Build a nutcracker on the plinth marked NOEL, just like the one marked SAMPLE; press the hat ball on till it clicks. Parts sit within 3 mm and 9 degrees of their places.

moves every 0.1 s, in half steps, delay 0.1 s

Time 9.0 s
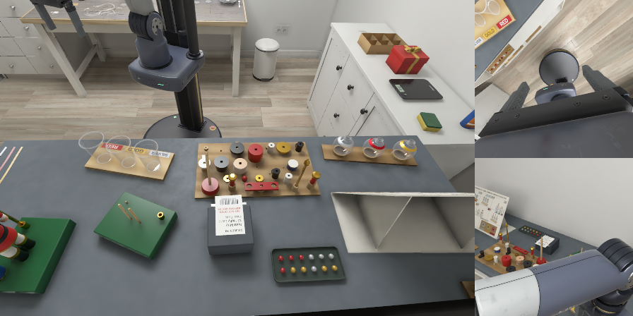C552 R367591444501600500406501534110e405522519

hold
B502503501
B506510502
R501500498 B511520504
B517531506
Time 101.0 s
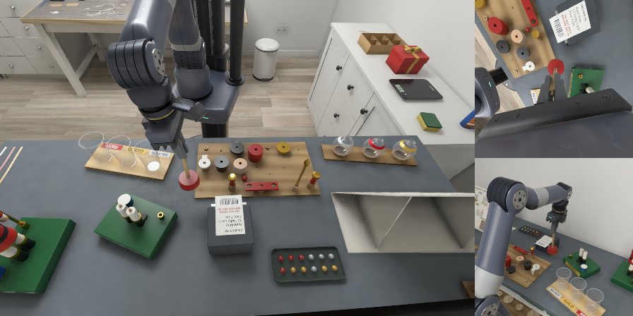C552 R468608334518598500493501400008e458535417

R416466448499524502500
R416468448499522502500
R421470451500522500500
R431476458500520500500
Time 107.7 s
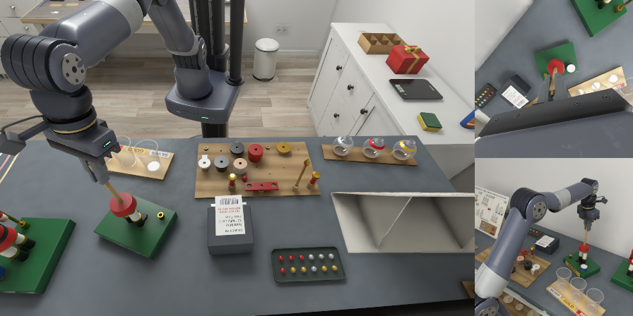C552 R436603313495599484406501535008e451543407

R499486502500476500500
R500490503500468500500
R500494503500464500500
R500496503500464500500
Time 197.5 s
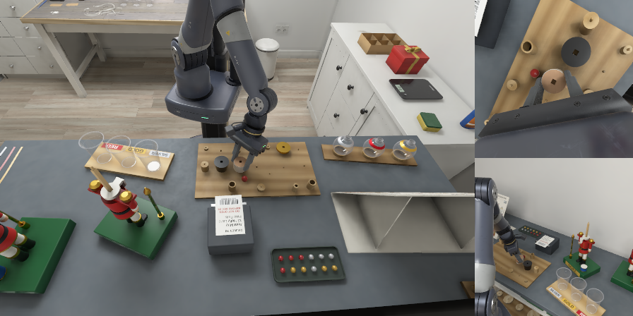C552 R508657364477594475426499567043e489538423

R496408499
R488398495500502500500
R473402482500504500500
R449418467500508500500
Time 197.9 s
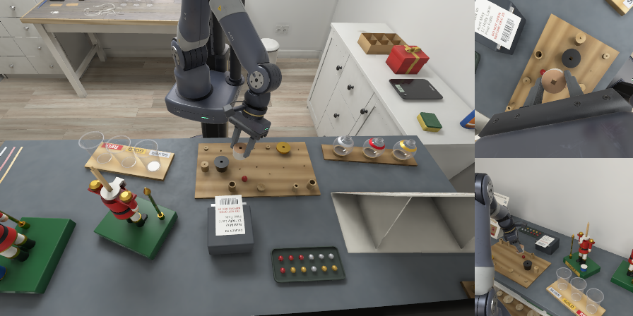C552 R507637363477594475426500567043e482531432

R431428455500512500500
R425434450500514500500
R423438448500514500500
R423440448500512500500
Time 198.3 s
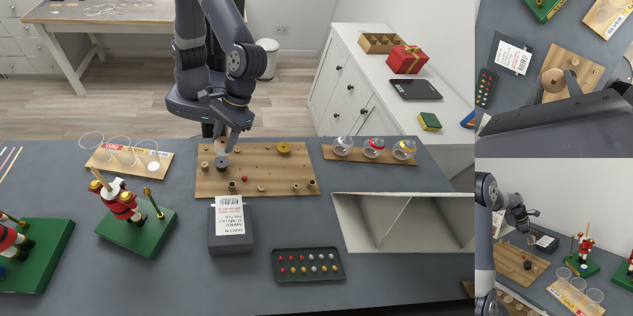C552 R493621353476594478432500573043e474528435

R420438449500512500500
R420440449499514502500
R420442449499514502500
R419442447499514502500
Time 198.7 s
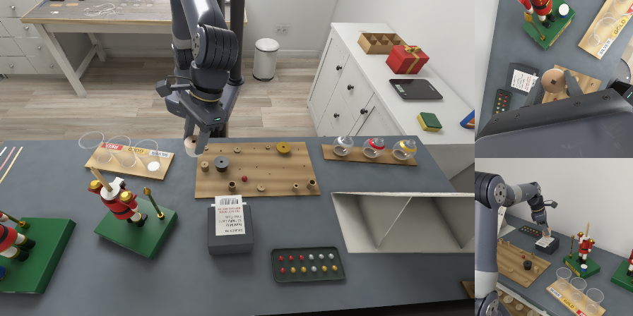C552 R476608342474594480440500580043e469529432

R419444447499514502500
R422444447502514501500
R422444447502512501500
R420446449499512502500
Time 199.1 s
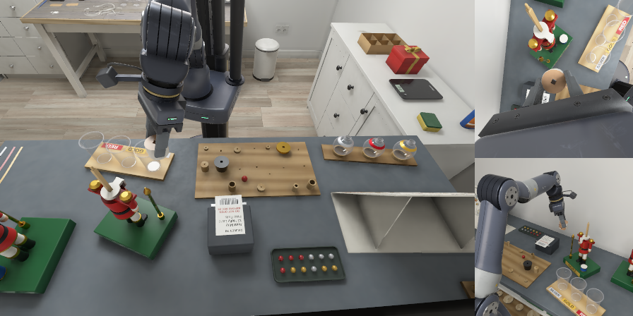C552 R458596329472595484448499586043e465532424

R427448454499512502500
R434452457499512502500
R446462465499510502500
R457472474499506502500
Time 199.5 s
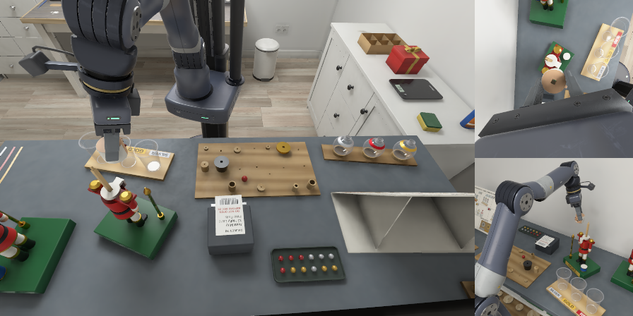C552 R443585319470594486456499590043e460538413

R469478481499506502500
R479484488
R487490494
R491494498
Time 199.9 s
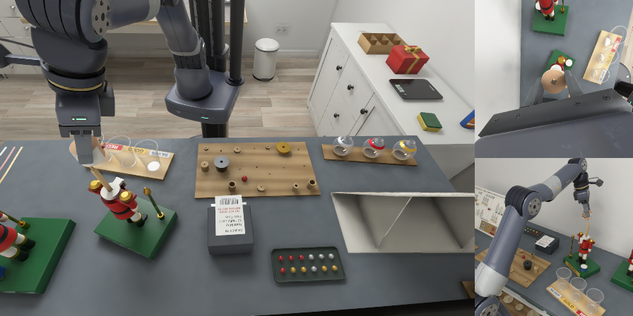C552 R437581315469594487459499591043e457543406

hold
R499496502
hold
hold
